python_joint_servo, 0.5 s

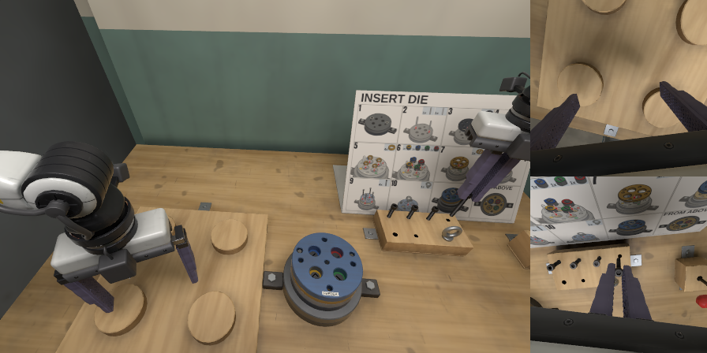R joints 104 57 -105 78 -82 88 -144, 518 -409 127, 0 0 -100, -29 -96 0, 12. L joints 99 56 -106 133 -92 81 -81, 327 203 71, 0 0 -100, 38 -92 0, 128. Torso joints 387. Base. Camera 153 3 503, 73 3 -68, 3 -100 0
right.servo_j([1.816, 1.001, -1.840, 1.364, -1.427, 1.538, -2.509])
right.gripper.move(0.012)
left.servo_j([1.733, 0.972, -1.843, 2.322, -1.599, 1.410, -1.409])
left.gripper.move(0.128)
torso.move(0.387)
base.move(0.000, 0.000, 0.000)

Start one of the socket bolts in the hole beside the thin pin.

right.servo_j([1.962, 0.989, -1.795, 1.696, -1.346, 1.650, -2.619])
right.gripper.move(0.000)
left.servo_j([1.737, 0.972, -1.840, 2.322, -1.594, 1.412, -1.409])
torso.move(0.385)
